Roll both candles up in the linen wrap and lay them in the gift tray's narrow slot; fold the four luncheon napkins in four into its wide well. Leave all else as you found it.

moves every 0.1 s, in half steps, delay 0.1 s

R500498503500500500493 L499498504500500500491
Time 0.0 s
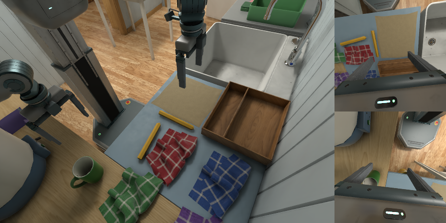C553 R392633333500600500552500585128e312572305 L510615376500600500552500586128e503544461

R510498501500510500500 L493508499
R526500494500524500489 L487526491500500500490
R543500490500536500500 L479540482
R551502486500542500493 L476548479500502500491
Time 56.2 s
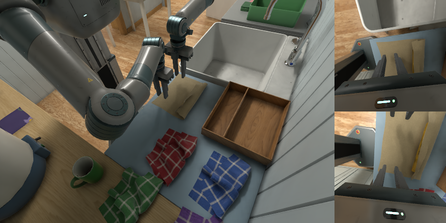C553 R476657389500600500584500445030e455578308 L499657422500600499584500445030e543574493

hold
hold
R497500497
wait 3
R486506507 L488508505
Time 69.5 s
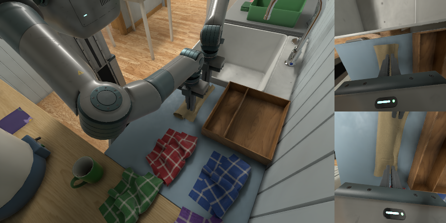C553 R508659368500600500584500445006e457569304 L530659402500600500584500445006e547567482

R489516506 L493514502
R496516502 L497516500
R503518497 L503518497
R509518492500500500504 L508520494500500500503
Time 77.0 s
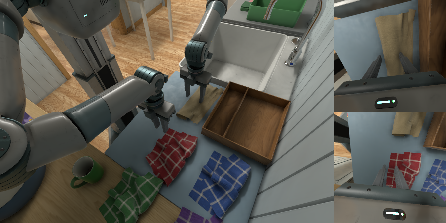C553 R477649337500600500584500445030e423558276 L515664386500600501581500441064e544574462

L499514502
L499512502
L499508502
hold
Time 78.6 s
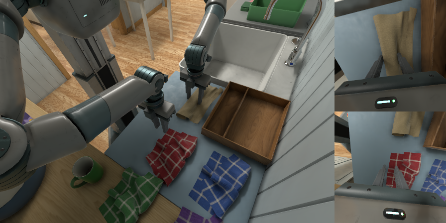C553 R477649337500600500584500445030e423558276 L515667386500600500581500441053e543575462

hold
L499498502500500500497
hold
L499500502500500500497
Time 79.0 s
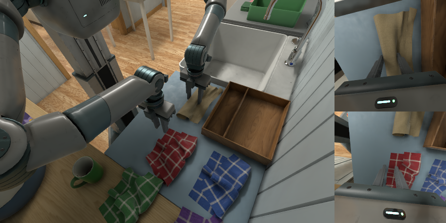C553 R477649337500600500584500445030e423558276 L515667386500600500581500441048e543575462

hold
L499500502500500500497
hold
hold
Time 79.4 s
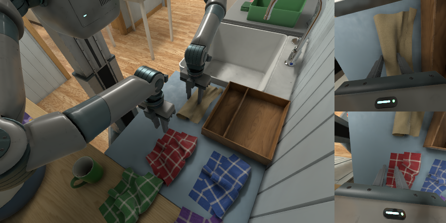C553 R477649337500600500584500445030e423558276 L515667386500600501581500441048e543575462

L499496502500500500497
L499492502500500500497
L499488502500500500497
L499484502500500500497
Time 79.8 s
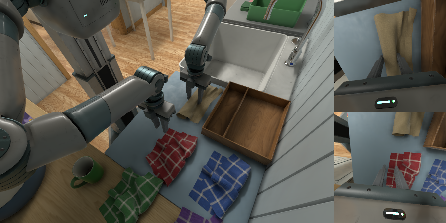C553 R477649337500600500584500445030e423558276 L515667386500600501581500441047e544575462

L499478502498498499497
L500476500498498499497
L503474500500498500497
L504472498500498500497
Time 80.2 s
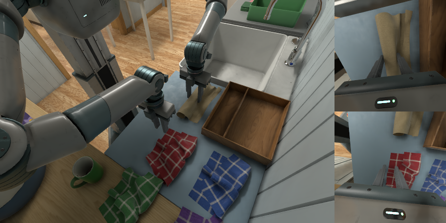C553 R477649337500600500584500445030e423558276 L515663386501600500581500442047e544573463

L505470497500496500497
L505468497500496500497
L508466497500496500497
L510464495500498500497
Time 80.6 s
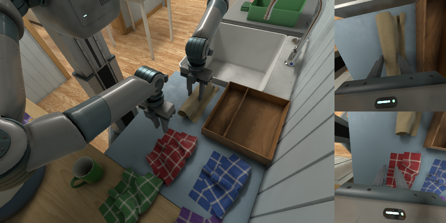C553 R477649337500600500584500445030e423558276 L517658385500600500582500443047e545571463

L511462494500498500497
L509462492500498500497
L505472497500498500497
L503482500500498500497
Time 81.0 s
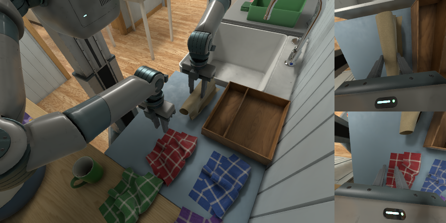C553 R477649337500600500584500445030e423558276 L518653384500600500583500444047e547568462

L500492503500500500497
L499496502500500500497
L499498502500500500497
L499498502500500500497
L499498502500500500497
L500498500500500500497
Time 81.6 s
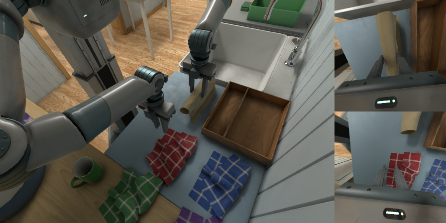C553 R477649337500600500584500445030e423558276 L519652384500600501583500444047e547567462

L511498494500500500497
L519498487498500499497
L528498482498500499497
L528500482500500500497
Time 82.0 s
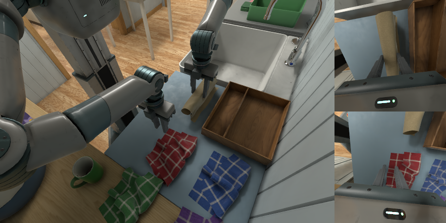C553 R477649337500600500584500445030e423558276 L521652382500600500583500444047e547567461

L530500481500500500497
L527498481500500500497
L530498481498500499497
L528498482498500499497e500490484
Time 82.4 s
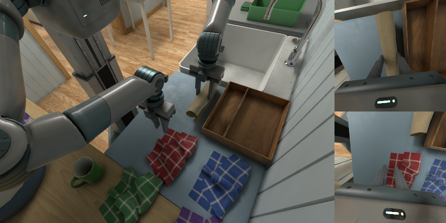C553 R477649337500600500584500445030e423558276 L527652379500600500583500445047e547566459

L528498482498500499497
L528498482500500500497
R499498502 L528498482500498500497
L528498482500500500497
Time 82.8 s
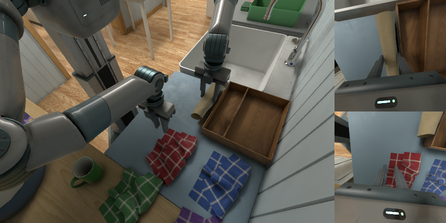C553 R477649337500600500584500445030e423558276 L532653375500600500583500445047e547565457

L530498484498500499497
L530498484498500499497
L528498482498500499497
L528498482
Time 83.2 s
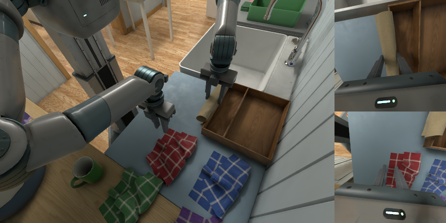C553 R477649337500600500584500445030e423558276 L537653372500600500583500445047e546565454

L528498482500500500500
L527498484500500500497
L528498482500500500497
L527498484498500499497
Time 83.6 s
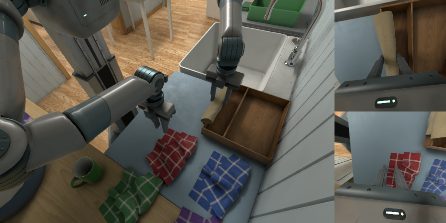C553 R477649337500600500584500445030e423558276 L542653369500600500583500445047e546564452

L527498484
L527498484498500499497
L527498484
L526498485500500500497
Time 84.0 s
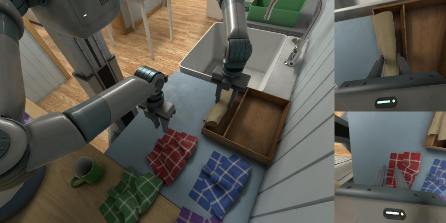C553 R477649337500600500584500445030e423558276 L547653366500600500583500445047e545564449

L518498492
L508496497500500500497
L502496501500500500497
L499496502500500500497
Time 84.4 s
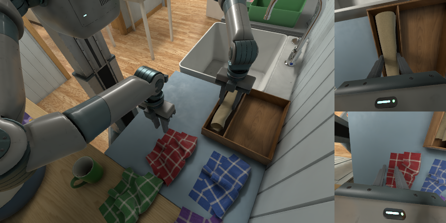C553 R477649337500600500584500445030e423558276 L549653364500600500583500445047e545564447

L499498502500500500497
L499498502500500500497
L499498502500500500497
L499498502500500500497
L499502502500500500497
L502506501498500499497
L502508501498500499497
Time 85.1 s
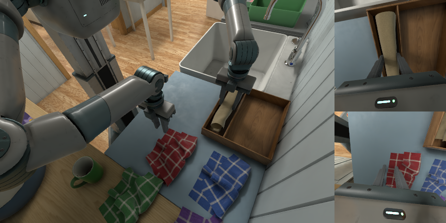C553 R477649337500600500584500445030e422558276 L549653364500600500583500445047e544564447

L502508501500500500497
L499508502500500500497
L499510502500500500497
L499510502500500500497
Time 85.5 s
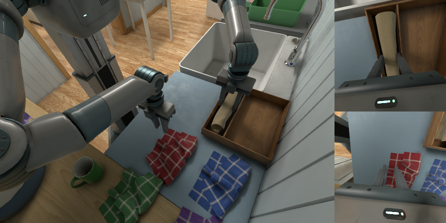C553 R477649337500600500584500445030e423558276 L549655364500600500583500445047e544566446

L499512502500500500497
L497512503500500500497
L497514503498500499497
L499514504498500499497e498504490
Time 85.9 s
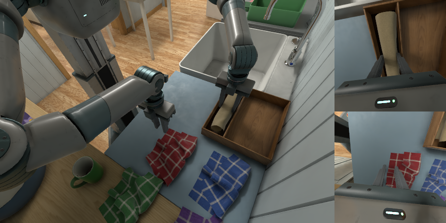C553 R477649337500600500584500445030e423558276 L549658364500600500583500445047e543567446

L499514504500500500497
L497514503500500500497
L499516502500500500497
L497518503500500500497
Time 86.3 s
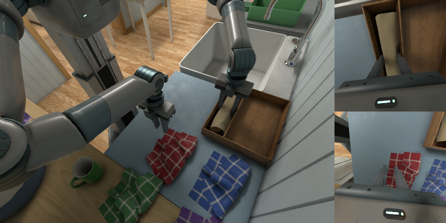C553 R477649337500600500584500445030e423558276 L549661364500600500583500445047e543568446

L497518503500500500497
L496518505500500500497
L497514503498500499497
L497508503498500499497
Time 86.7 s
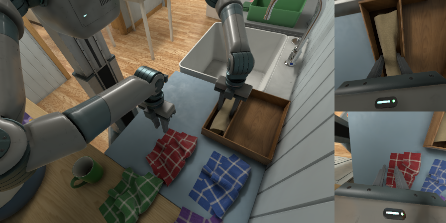C553 R477649337500600500584500445030e423558276 L549664364500600500583500444047e542570445

hold
hold
hold
hold
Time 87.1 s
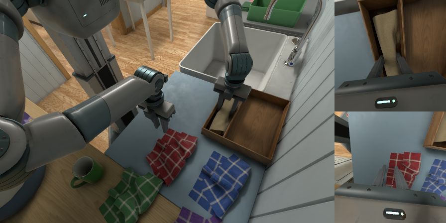C553 R477649337500600500584500445030e423558276 L549665364500600500583500444047e542570445

hold
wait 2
L500498503500500500510
L500498503500500500507
hold
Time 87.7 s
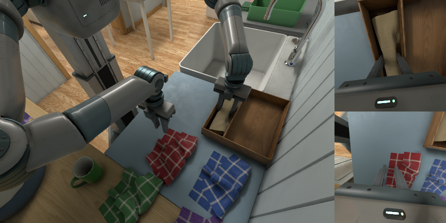C553 R477649337500600500584500445030e423558276 L549665365500600500583500444057e542570445

L499498502
hold
hold
hold
hold
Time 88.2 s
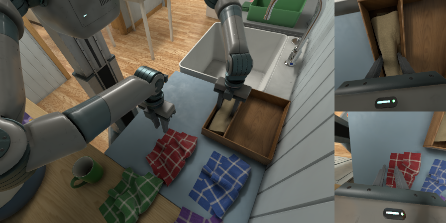C553 R477649337500600500584500445030e423558276 L549665365500600500583500444054e542570445

hold
L499488502
L499478502
L499468502
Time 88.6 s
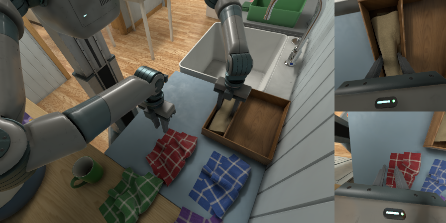C553 R477649337500600500584500445030e423558276 L549664364500600500583500444054e542569446

L497466503
L497466503
L497468503
L499468502
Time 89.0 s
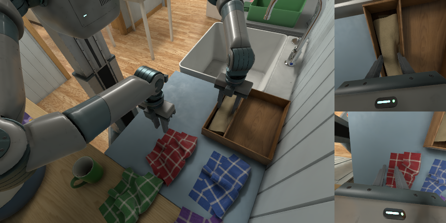C553 R477649337500600500584500445030e423558276 L549659365500600500583500444054e544567447

L499466502
L499466502
L497466503500500500497
L493468502502500501497
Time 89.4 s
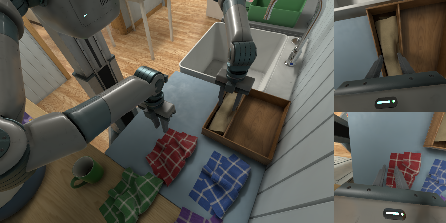C553 R477649337500600500584500445030e423558276 L549653365500600500583500444051e545564448

L487468502502500501497
L477468502
L467466501500500500497
L457466500e504484495
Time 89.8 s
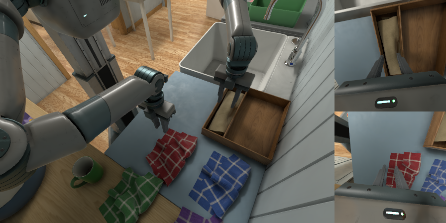C553 R477649337500600500584500445030e423558276 L546648365500600500583500444045e546562448

L448466500500500500497e502486494
L442468500e502486491
L442470500500500500497
L459478502
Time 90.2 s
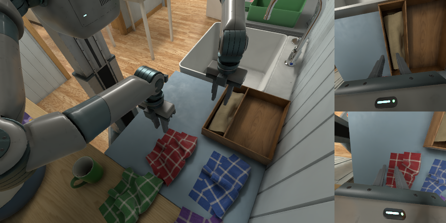C553 R477649337500600500584500445030e423558276 L537643364500600500583500445039e546559447

L477488502500500500497
hold
hold
hold
R500498503 L499498504
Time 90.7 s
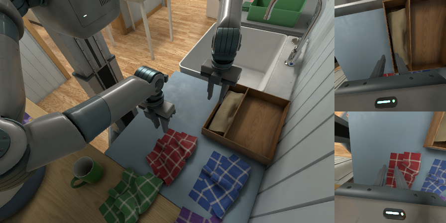C553 R477649337500600500584500445030e423558276 L534642364500600500583500445036e546559447

R502498504 L499498507500498500500 B500500498
R503498508500498500500 L501498511500498500497 B500500496
R506498511 L504498517500496500500 B501500494
R511498515500496500500 L507498519 B501500492
R514498517500494500500 L510498525500496500500 B501499490
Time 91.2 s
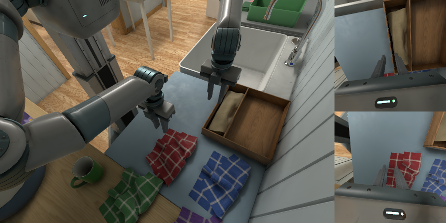C553 R477649337500600500583500445030e422558277 L534641364500600500583500445033e548559447

R517498520500494500500 L509498529500494500500 B501499488
R517498520500494500500 L511498536500494500500 B501500487
R520498523500492500500 L513498540500492500500 B501500485
R523498528500492500500 L517498544500492500500 B501499483
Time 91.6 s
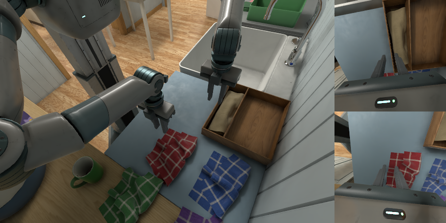C553 R477649337500600501583500445030e420559277 L534642363500600500583500444033e550559446

R526498531500490500500 L518498547500490500500 B502499482
R528500532500490500500 L518498550500490500500 B502500481
R531500532498490499500 L518498553500490500500 B502500479
R531498535498490499500 L523498556500490500500 B502499478
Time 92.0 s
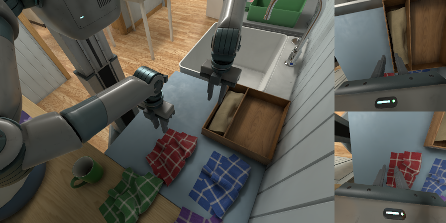C553 R477649337500600501583500445030e419560279 L534642363500600500583500444033e553559445

R531498537500488500500 L521498558500490500500 B502499478
R532498536500488500500 L522498561500488500500e513492556 B502499477
R534498537500488500500 L520498562500488500500 B502499476
R535498539500488500500 L522498564500488500500 B502499476
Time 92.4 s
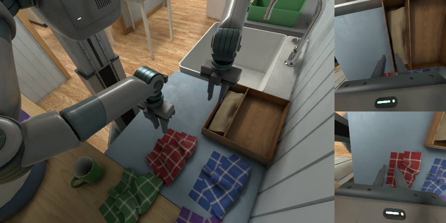C553 R477649336500600500583500445030e416561280 L534642363500600500583500444033e557558443

R537498540500488500500 L523498562500488500500 B502499476
R536498541500488500500 L523500565502488501500 B502499475
R534498540500488500500 L523498565502486501500 B502499475
R535498539500488500500e549500523 L522498564500488500500 B502499476
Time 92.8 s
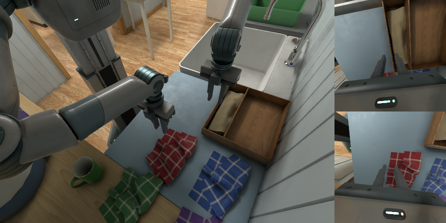C553 R477649337500600500583500445030e414562283 L534642363500600500583500444033e560557442

R534498537498488499500e549498523 L523498562500488500500 B502499476
R534498537498488499500 L522498561500488500500 B502500477
R532498536500488500500 L521498558501488498500 B502500478
R531498535501488498500 L521498555501488498500 B502499479
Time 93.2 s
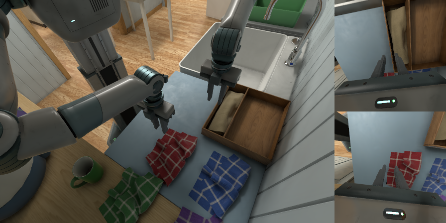C553 R477649337500600500583500445030e413561285 L534642363500600500583500444033e563556441

R528498532501490498500 L518498553500490500500 B502499480
R525498529501490498500 L516498548500490500500 B502499481
R523498528500492500500 L513498546500492500500 B501500482
R525498527500492500500 L515498544500492500500 B501500483
